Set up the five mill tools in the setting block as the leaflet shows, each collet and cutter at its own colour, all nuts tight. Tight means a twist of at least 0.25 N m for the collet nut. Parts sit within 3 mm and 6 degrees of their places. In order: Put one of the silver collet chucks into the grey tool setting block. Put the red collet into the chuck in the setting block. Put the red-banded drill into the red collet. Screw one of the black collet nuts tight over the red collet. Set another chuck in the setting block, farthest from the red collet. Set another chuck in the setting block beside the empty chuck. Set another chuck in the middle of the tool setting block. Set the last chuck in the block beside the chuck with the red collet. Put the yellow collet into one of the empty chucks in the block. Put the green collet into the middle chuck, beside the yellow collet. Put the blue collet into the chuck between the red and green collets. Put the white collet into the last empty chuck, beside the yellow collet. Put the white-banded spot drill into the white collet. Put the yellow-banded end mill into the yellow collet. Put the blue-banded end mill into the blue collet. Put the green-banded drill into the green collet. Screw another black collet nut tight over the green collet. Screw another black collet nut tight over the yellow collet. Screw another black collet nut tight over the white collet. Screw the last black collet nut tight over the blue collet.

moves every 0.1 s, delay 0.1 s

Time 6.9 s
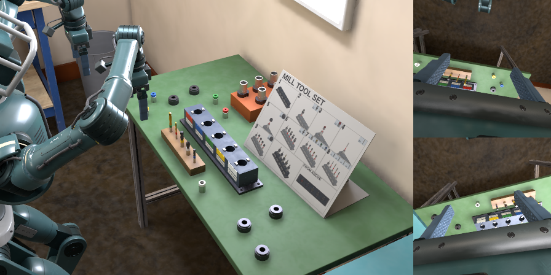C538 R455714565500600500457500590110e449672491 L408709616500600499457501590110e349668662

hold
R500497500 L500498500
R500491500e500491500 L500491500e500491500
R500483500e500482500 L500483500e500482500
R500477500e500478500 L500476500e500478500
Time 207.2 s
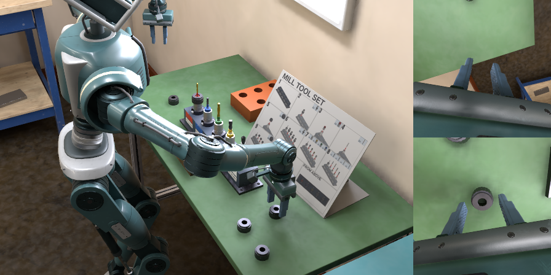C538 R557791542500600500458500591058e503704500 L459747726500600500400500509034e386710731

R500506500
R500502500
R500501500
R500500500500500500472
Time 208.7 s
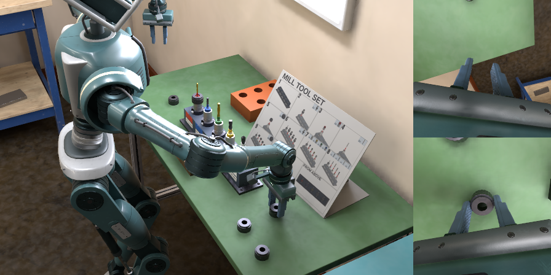C538 R557791543500600499457500590041e504705500 L459747726500600500400500509034e386710731

R495466533500491500500e508486508
R493469539500490501500e510489513
R494470543500490500500e513486519
R493473544500490500500e515488523
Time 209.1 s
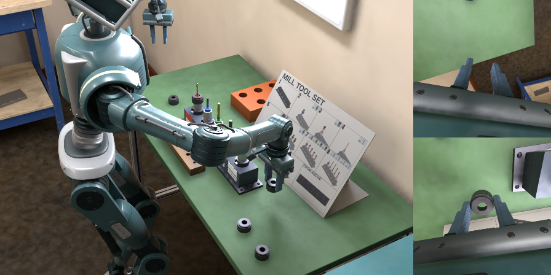C538 R555777558500600500445500583041e507699504 L459747726500600500400500509034e386709731

R493474545500490500500
R494474545500490500500
R493475544500490500500
R493474545501490500500
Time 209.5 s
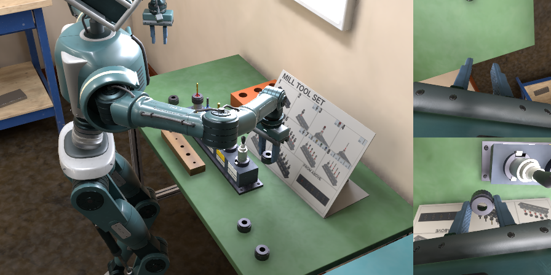C538 R552766577500600499432501574041e513694514 L459747726500600500400500509034e386709731

R491474545500490501500
R490473544500490500500
R486474542500490500500e507486531
R482474540501490500500e504483528
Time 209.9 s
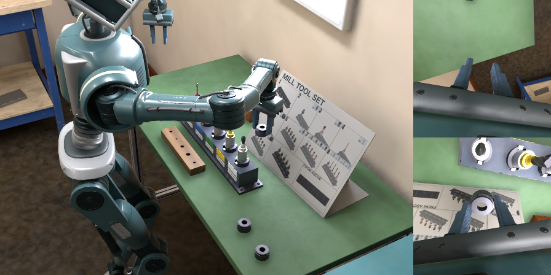C538 R548754597500600499422500562041e518690527 L459747726500600500400500509034e386709731

R476473537501490500500
R470473533500490500500
R464476525500490500500
R458479518500490501500
